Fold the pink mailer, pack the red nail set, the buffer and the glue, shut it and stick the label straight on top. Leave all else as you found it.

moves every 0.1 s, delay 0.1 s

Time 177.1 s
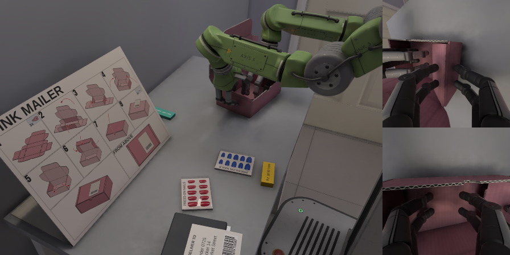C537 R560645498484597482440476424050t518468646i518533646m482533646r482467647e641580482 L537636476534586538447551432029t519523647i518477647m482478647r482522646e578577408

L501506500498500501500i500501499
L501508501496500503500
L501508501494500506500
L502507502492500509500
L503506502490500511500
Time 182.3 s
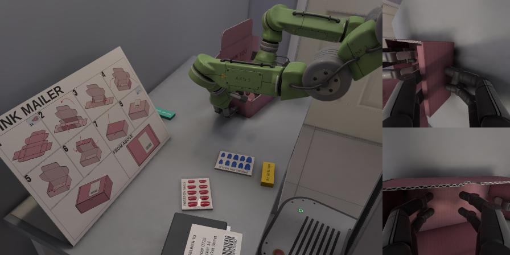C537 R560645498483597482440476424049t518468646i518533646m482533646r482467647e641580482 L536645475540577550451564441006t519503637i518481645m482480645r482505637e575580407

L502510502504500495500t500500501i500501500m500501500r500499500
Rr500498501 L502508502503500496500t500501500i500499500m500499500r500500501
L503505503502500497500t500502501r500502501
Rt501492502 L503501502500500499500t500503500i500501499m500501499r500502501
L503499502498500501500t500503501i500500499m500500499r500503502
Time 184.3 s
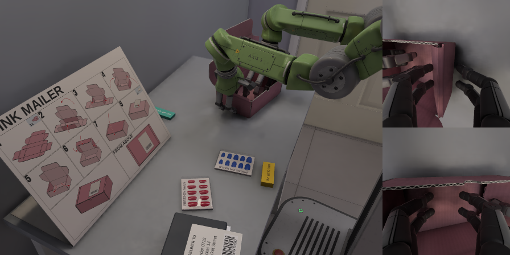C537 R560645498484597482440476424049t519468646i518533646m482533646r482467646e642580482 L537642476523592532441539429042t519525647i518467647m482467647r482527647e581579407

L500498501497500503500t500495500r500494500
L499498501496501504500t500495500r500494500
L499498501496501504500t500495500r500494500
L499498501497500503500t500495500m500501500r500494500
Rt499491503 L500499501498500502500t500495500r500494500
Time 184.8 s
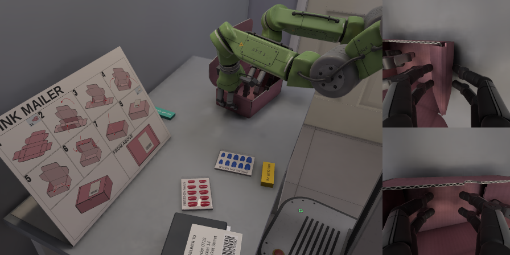C537 R560645498484597482440476424049t519468646i518533646m482533646r482467646e642580482 L537640476517595526438531428035t519517647i518466646m482467647r482519647e581578407

Rr500496502 L500500501498500501500t500495500i500500501r500494500
L500500500498500501500t500499499r500494499
L500500501496500504500t500496498i500505499m500506499r500495498
L500500501493500506500t500487494i500521494m500521494r500482491
L499500501494500505500t500478489i500534488m500534487r500470482
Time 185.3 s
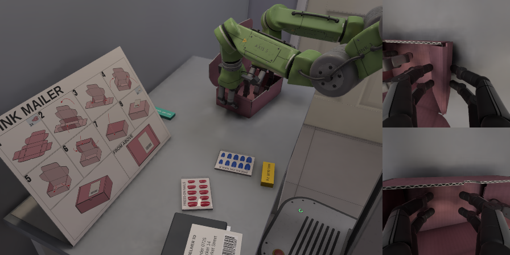C537 R560645498484597482440476424049t518468647i518533646m482533646r482467647e641580482 L537640476511598519437522426025t519512645i518471646m482472646r482512646e582578408

Rr500496501 L499499501497500503500t500477488i500533487m500534486r500467480
L500498501501500500500t500480489i500522491m500524490r500470482
Rt499491501 L500498501504500497500i500519492m500521491
L500498501508500492500r500474484
L499498501512500489500t500483491i500520492m500522490
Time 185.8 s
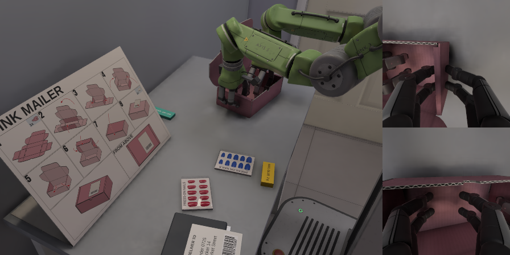C537 R560645498485597482439476424050t518467646i518533646m482533646r482467647e642580482 L536641475514597521437525426004t519503642i518483643m482483643r482503642e581578407

L499498501514500488500i500521491
Rt499492502 L499498501514501487500
L499499501514501487500i500523489m500525488
L499499502514500487500t500485491i500524488m500526487r500476486
Rt499493502 L499498502514500488500t500486491i500526486m500528485
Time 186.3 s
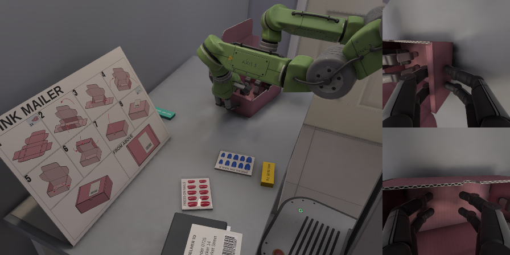C537 R560645498484597482439476424050t518467646i518533646m482533646r482466647e642580482 L535642474534584542446554435005t519501642i518480646m482480646r482503642e578579407

Rr500497501 L500498502513501489500
L500498502510501491500t500487492i500528485m500530483r500477488
hold
L501495502504500496500t500488493i500529484r500478490
hold
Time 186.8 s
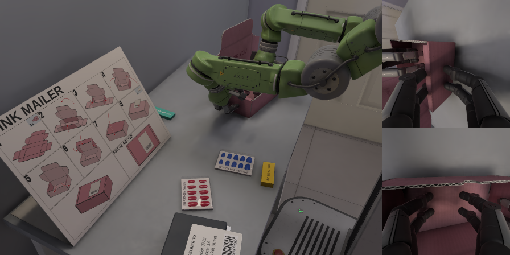C537 R560645498485597482439476424049t518468646i518533646m482533646r482467646e642580482 L535642474541577549451564441006t519501642i518479646m482479646r482503641e576579407

hold
L501497503
L501499503m500531483r500479491
L502501503
L502504504505500495500
L503507505t500489494i500530483m500532482r500481492
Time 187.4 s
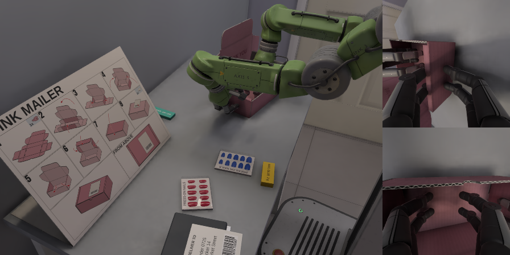C537 R560645498484597482440476424050t518467646i518533646m482533646r482466647e641580482 L535642474541576550451564442006t519500641i518479646m482479646r482503640e575579407

Rr500498501 L503510505
L504512506t500488493i500530485m500532484r500477487
Rt500494501 L505514506504500495500
Rr500499501 L505516507
Rt500495501 L506517507
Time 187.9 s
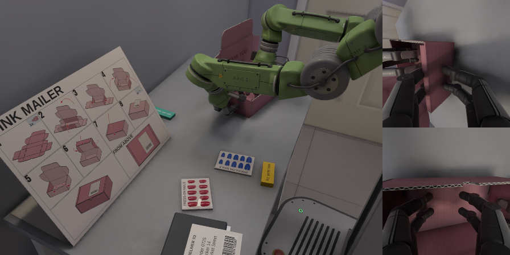C537 R560645498484597482440476424051t518466646i518533646m482533646r482465647e641580482 L535644474542575551451567443006t519498639i518476645m482476645r482500638e574579408

Rr500500501 L506517507t499491496m500534485r500480490
Rt501501501i500496500m500496500r500504500
Rt501506499i500490498m500490498r500510498
Rt501510498i500485497m500485497r500516497 Lt500493498r500482493
Rt500507499i500491498m500491498r500511498
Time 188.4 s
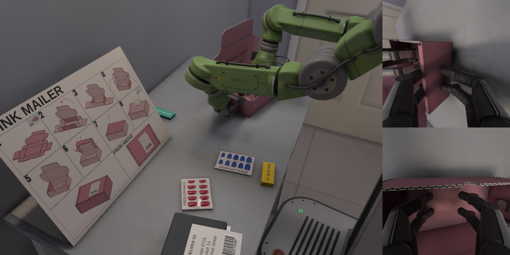C537 R561645498484597482440476423042t518470645i518527646m482527645r482471646e641580482 L535644475543574551451567444006t519496636i518474645m482474645r482498636e573579408

Rt500495503i500508502m500508502r500493502 L507515507
Rt500489504r500489502
Rt500487504r500489502
Rt500487503r500490501
Rt500486503i500502500m500502500r500490501 Lt500495499i500523492m500524492r500488495
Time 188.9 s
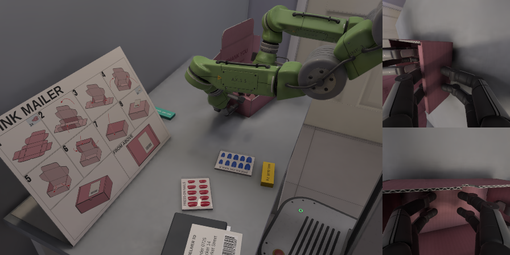C537 R560646497484597481440475424042t519473645i518532647m482532647r482472646e642580482 L535644475543574551451567444006t519496636i518474645m482474645r482498636e573579408

Rt500485504r500490502 L507513505502499497500t500499500i500506499m500506499r500497499
Rt500485503r500490502 L507511505501499498500t500501500i500500501m500500501r500500501
Rt500484503r500490502 L507508506499499499500t500502501i500500501m500501500r500502501
Rt500484502 L506504505498499500500t500503502i500501500m500501500r500503502
Rr500492501 L504500504498500501500t500503501i500501499m500501499r500503501
